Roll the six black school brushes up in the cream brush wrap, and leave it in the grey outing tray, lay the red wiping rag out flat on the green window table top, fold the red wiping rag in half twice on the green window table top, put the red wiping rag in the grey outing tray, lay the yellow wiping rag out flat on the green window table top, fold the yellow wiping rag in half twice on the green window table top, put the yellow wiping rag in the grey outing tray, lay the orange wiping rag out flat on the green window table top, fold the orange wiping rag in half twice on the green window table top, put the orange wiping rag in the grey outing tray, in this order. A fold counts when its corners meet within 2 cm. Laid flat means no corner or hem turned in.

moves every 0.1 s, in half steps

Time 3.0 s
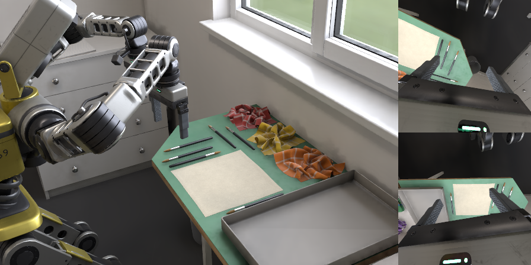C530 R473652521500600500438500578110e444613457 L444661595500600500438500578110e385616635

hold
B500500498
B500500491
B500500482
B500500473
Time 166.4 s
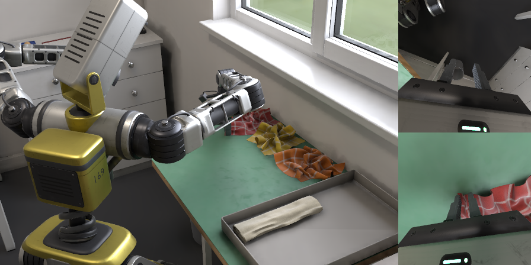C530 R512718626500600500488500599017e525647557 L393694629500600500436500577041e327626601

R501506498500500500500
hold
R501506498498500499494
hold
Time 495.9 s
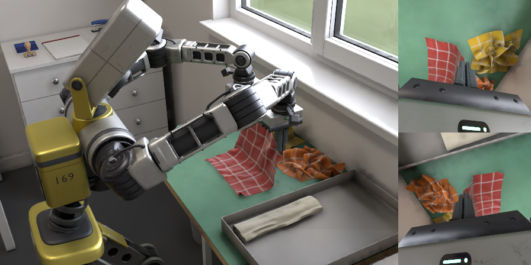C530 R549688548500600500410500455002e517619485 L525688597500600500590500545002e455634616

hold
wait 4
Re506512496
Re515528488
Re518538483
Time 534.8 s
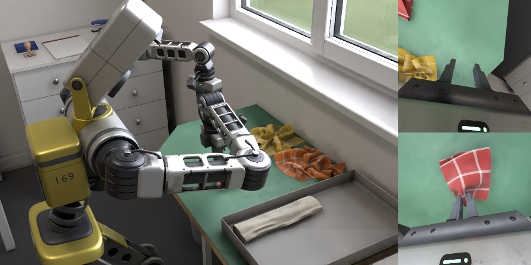C530 R503706557506600502545500410010e522662488 L494691616500600500427500568042e425638637

R502498501
hold
hold
R498504499
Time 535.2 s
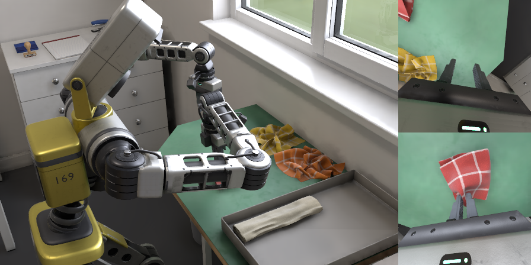C530 R504706557506600503545499410010e522662488 L494691616500600500427500568042e425638637

R496510501501500503500
R494514500501500504500
R494516500499500504500
R494520500499500504500
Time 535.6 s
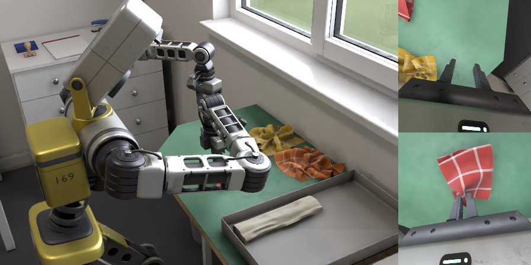C530 R502709557504600502545500411010e522664488 L494691616500600500427500568042e425638637

R496522501
R496522499499500504500
R496522499
R496520499501500503500
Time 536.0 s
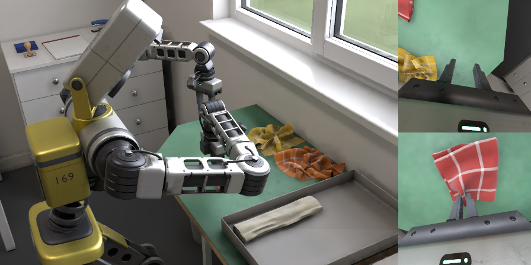C530 R501713557502600502545501411010e522666488 L494691616500600500427500568042e425638637

R498518499501500503500
R500516500499500504500
R499514502499500504500
R499512502
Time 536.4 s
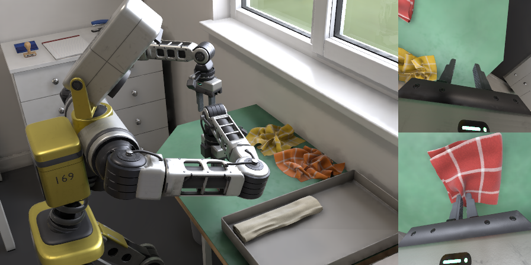C530 R501716557499600502545502411010e521668487 L494691616500600500427500568042e425638637

R500510500
R501508498
R501506498500500500510
R500504500500500500508
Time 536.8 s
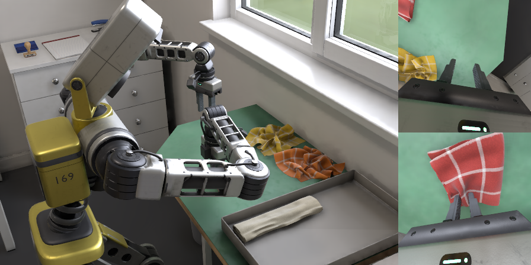C530 R501717557499600502545502411019e521669487 L494691616500600500427500568042e425638637

R500504500500500500504
hold
R500504500
hold
R500504500500500500505
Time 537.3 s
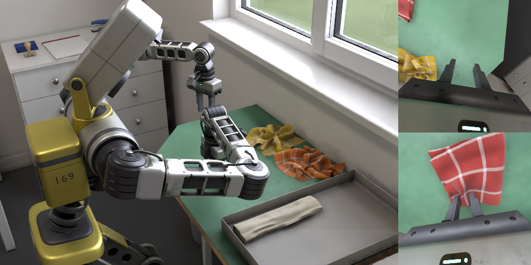C530 R501717557499600502545502411023e521669487 L494691616500600500427500568042e425638637

hold
R500504500500500500505
R499504502
R499504502500500500505
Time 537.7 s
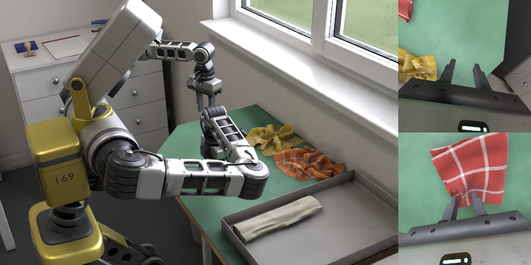C530 R501717558499600502545502411032e521669487 L494691616500600500427500568042e425638637

hold
R500504500500500500505
hold
R500504500500500500505
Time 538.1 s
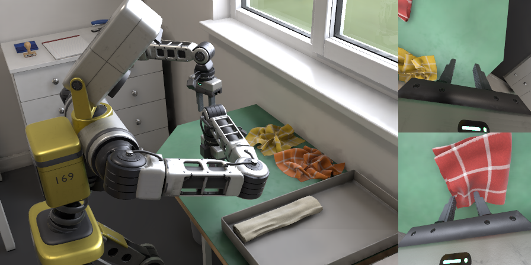C530 R501717558499600502545502411042e521669488 L494691616500600500427500568042e425638637

hold
R499504502
hold
R500502500
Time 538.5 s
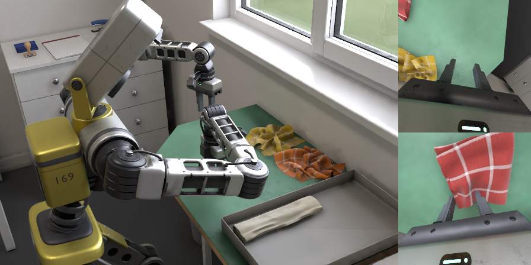C530 R501717558499600502545502411047e521669488 L494691616500600500427500568042e425638637

R500494500500500500500
R500482500
R498470499500500500500
R499462497498500499508
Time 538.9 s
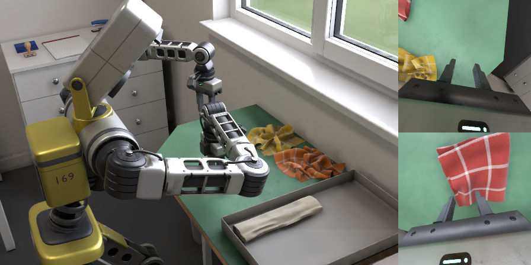C530 R501714558499600502545502411047e521667488 L494691616500600500427500568042e425638637

R498458495
R498456493498500499516
R498460489
R498464489500500500507e509462492
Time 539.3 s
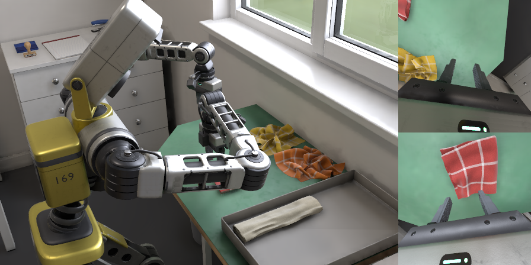C530 R500705556500600500545500411063e522663489 L494691616500600500427500568042e425638637

R496468488e509456492
R498476489498500499500e504470493
R498488493e501488496
R499496497e501496498
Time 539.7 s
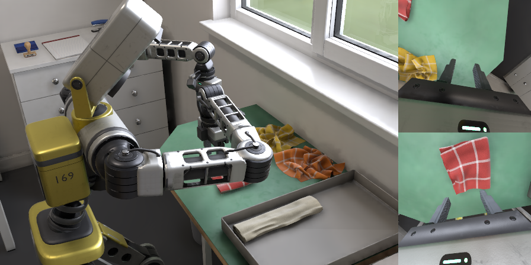C530 R500700554500600500545500411070e523656487 L494691616500600500427500569042e425638637

hold
hold
R499514502500500500491
R501528503500500500482
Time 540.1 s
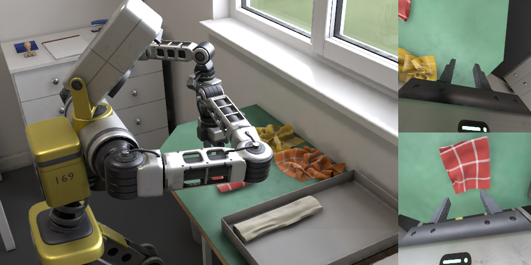C530 R500701554500600500545500411066e523657487 L494691616500600500427500568042e425638637

R501534503
R501534503500500500492
R499534502
R501532503
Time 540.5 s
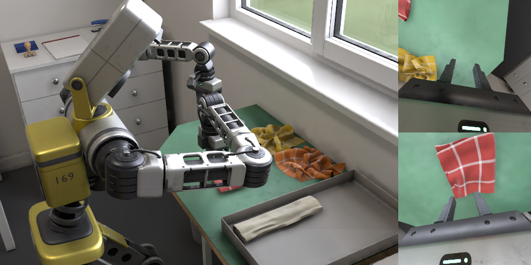C530 R500708555500600500545500411044e523660487 L494691616500600500427500568042e425638637

R501532503
R501532503
R500524500
R500516500
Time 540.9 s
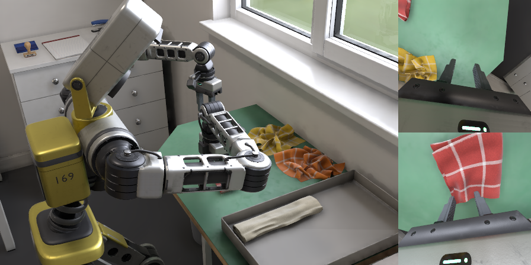C530 R500714555500600500545500411044e522663487 L494691616500600500427500568042e425638637

R500512500
R500514500
R500514500
R500510500
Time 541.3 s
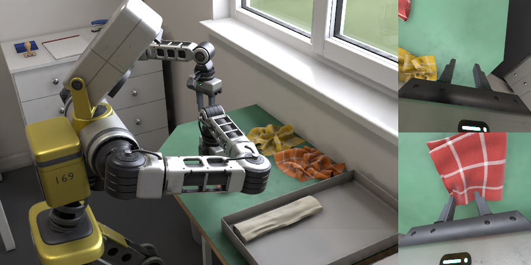C530 R500717555500600500545500411044e522665487 L494691616500600500427500568042e425638637

R500506500
R500504500500500500494
hold
hold
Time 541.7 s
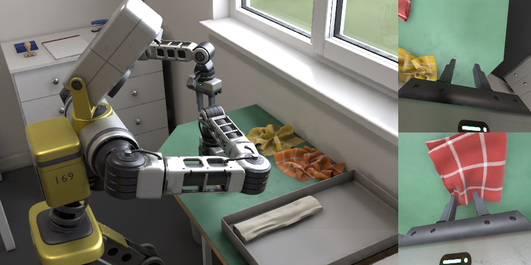C530 R500717555500600500545500411038e522665487 L494691616500600500427500568042e425638637

hold
R500504500500500500495
hold
R500504500500500500495
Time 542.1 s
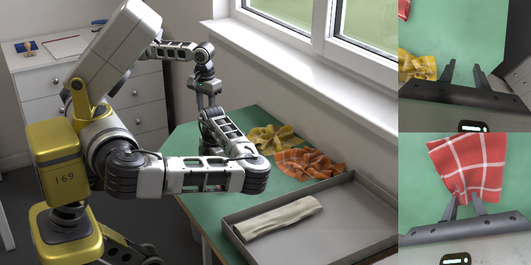C530 R500717555500600500545500411029e522665487 L494691616500600500427500568042e425638637

hold
R501504498500500500494
hold
hold
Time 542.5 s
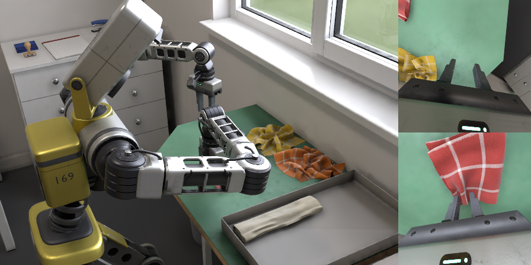C530 R500717555500600500545500411023e522665487 L494691616500600500427500568042e425638637

R500504500500500500494
hold
R498504499500500500495
hold
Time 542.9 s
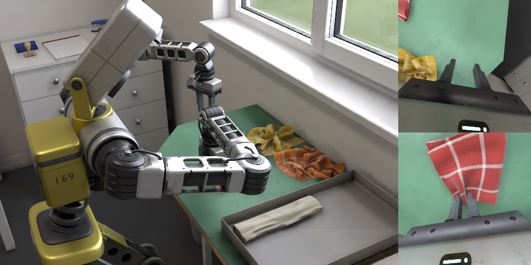C530 R500717555500600500545500411014e522665487 L494691616500600500427500568042e425638637

hold
R500504500499500502493
R500504500499500502493
R500504500500500500495
R500504500500500500495
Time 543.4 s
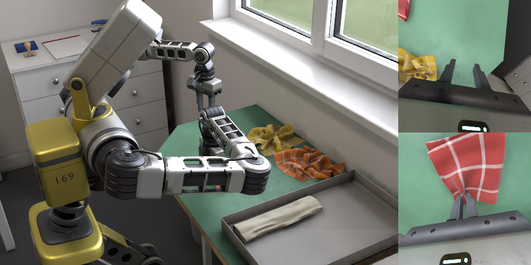C530 R500717555500600500545500411009e522665487 L494691616500600500427500568042e425638637

R500504500500500500495
R500498500
R500490500
R502482501
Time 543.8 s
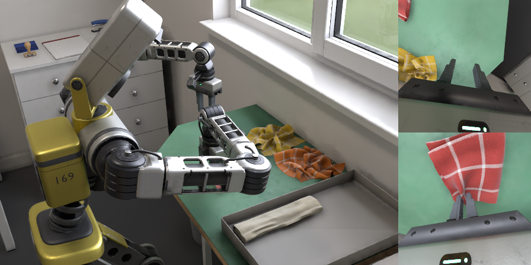C530 R500716555500600500545500411009e522664487 L494691616500600500427500568042e425638637

R504478501
R504480501
R502484501
R499490502
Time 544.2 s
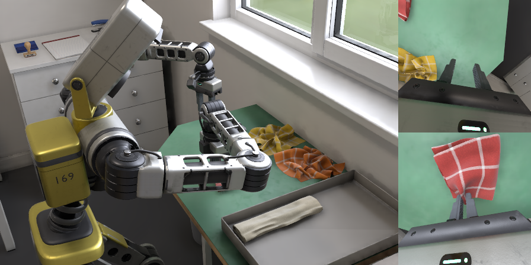C530 R501712555500600500545500411009e523662487 L494691616500600500427500568042e425638637

hold
hold
hold
R506500502
R509502503
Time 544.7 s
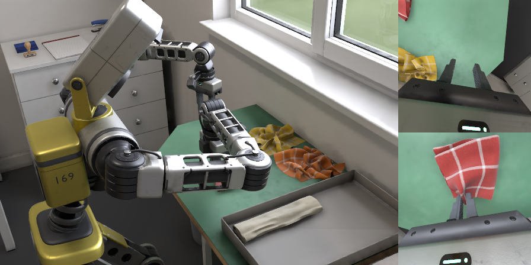C530 R501712556500600500545500411009e523662487 L494691616500600500427500568042e425638637

R509506503
R509512505502500501500
R507514504
R504516501502500501500
